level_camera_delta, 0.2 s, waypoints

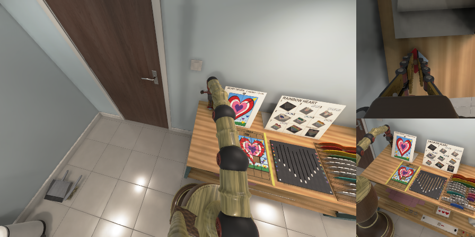R 312 882 736, 17 98 -5, -26 -1 -97, 9. Base. Camera 904, 0 83 56, 100 0 0

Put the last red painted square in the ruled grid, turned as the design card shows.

R496468493500499500491 B500500500
